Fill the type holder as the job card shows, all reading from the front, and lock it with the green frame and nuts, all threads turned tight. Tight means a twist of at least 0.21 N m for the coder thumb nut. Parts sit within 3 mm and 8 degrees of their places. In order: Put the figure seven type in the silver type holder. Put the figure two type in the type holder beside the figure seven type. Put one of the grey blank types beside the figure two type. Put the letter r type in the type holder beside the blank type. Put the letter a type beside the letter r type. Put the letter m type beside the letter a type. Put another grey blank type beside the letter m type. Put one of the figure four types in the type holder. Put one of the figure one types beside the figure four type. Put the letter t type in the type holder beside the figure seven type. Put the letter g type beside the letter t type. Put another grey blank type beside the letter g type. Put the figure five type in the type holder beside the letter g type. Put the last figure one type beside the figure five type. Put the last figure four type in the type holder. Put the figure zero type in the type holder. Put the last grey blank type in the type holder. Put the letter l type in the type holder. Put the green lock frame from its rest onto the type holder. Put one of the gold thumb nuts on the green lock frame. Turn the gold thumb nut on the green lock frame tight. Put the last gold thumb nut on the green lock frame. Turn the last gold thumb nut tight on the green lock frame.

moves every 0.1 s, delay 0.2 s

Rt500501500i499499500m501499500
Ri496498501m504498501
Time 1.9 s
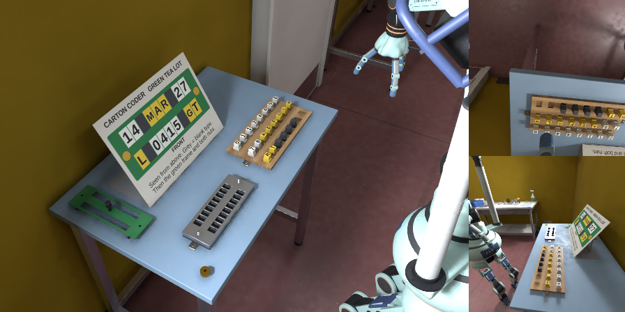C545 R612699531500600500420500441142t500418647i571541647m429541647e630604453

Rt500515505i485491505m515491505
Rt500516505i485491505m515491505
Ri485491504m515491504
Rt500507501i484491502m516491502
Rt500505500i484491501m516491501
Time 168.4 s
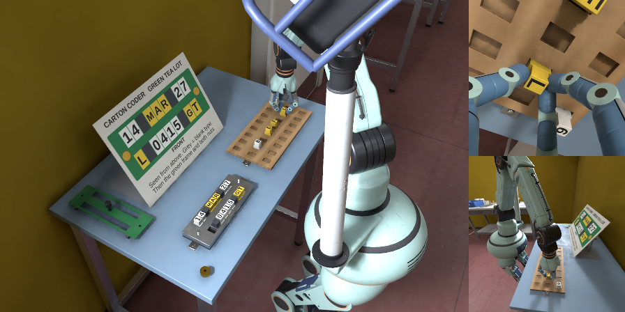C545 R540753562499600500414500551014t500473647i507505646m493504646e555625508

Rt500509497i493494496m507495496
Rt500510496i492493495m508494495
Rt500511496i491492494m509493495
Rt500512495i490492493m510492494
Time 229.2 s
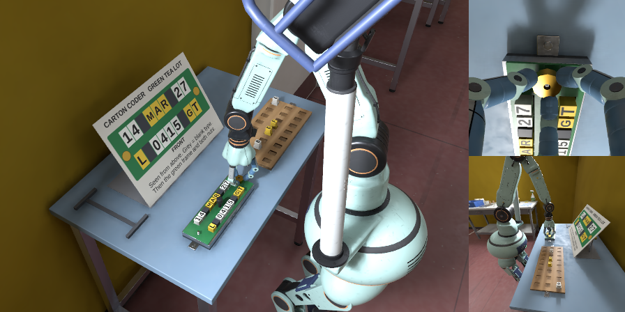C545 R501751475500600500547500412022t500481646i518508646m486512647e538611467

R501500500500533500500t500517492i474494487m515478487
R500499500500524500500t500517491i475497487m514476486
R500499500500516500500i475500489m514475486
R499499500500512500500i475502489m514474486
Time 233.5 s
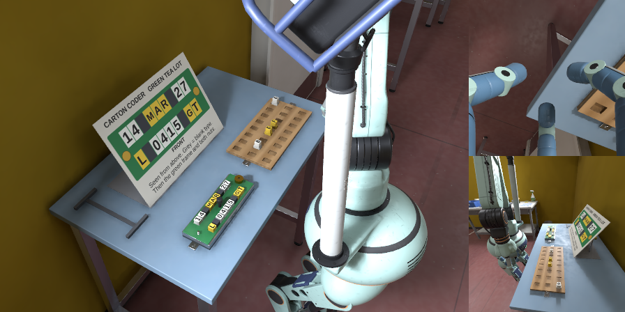C545 R582738535501600499415501552044t500470646i526515647m474515646e572607484

hold
B499502500
B498505500
B496508500
B495510500
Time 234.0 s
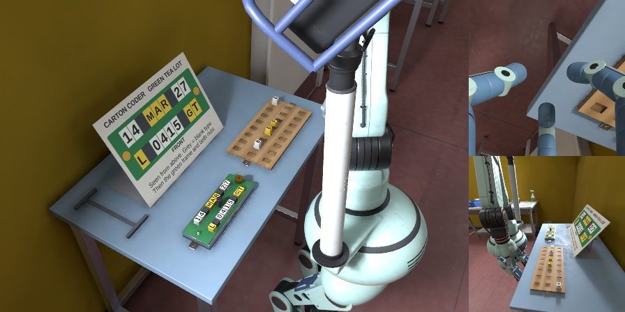C545 R582738535501600499415501552044t500470646i526515647m474515646e572607483

B494513500
B493515500
B492518500
B490520500
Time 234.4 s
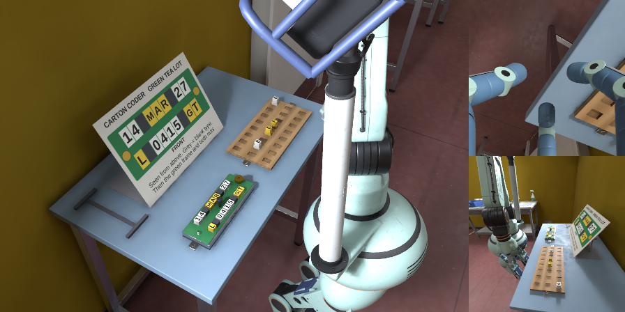C545 R581738530501600499415501552044t500470646i526515647m474515646e571607479

B489523500
B488525500
B487527500
B486529500
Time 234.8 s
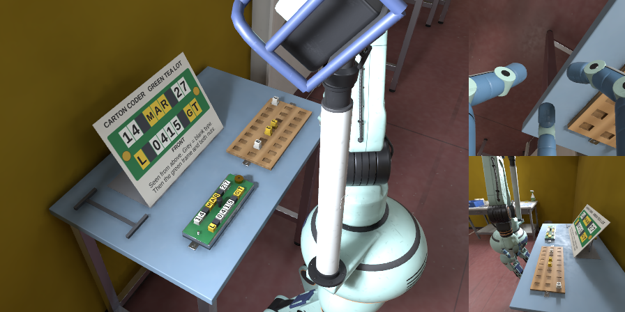C545 R578738522501600499415502552044t500470646i526515647m474515646e568607469

B486530500
B485532501
B484534501
B484535500
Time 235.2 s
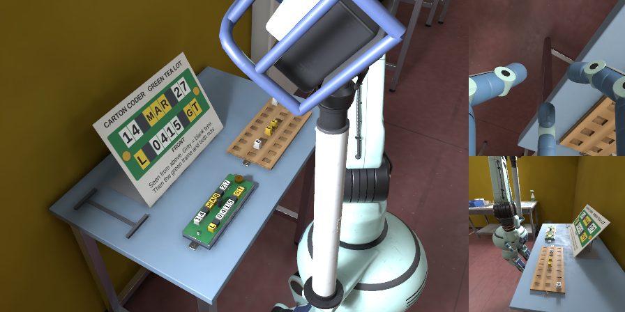C545 R574738507501600499415501552044t500470646i526515647m474515646e564607456

B483536500
B482537500
B482538500
R500500499 B482538500
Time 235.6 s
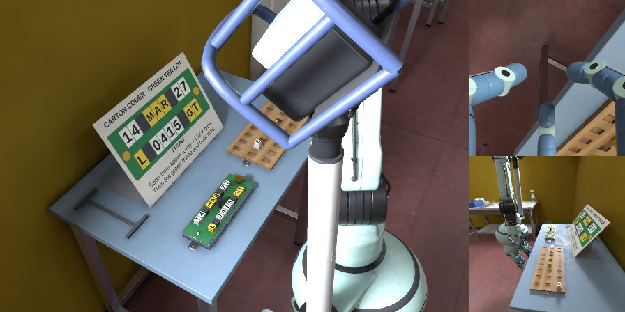C545 R568738491501600499414501552044t500470646i526515647m474515646e558607440

B482538500
B481540500
B482539500
B482538500
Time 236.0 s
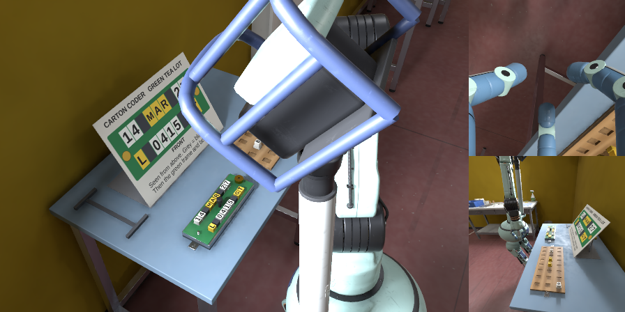C545 R563738473501600499414502552044t500470646i526515647m474515646e553607422

B482538500
B482539501
B482538501
B482537500
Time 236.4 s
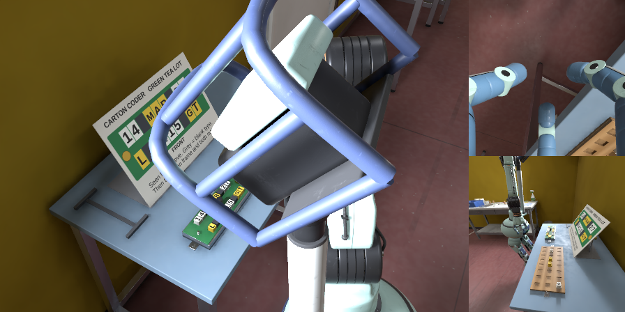C545 R557738455501600499414501552044t500470646i526515647m474515646e547607404

B483535500
B484533500
B485533500
B486531500
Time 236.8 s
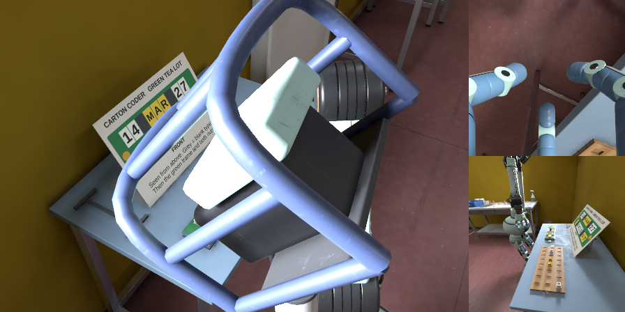C545 R552738437501600499414501552044t500470646i526515647m474515646e542607386

B486530500
B487527500
B488525500
B489523500
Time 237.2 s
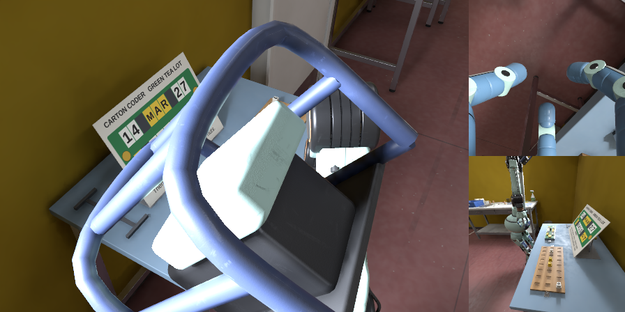C545 R547738423501600499414501552044t500470646i526515647m474515646e537607372

B490521500
B491518500
B493516500
B494513500
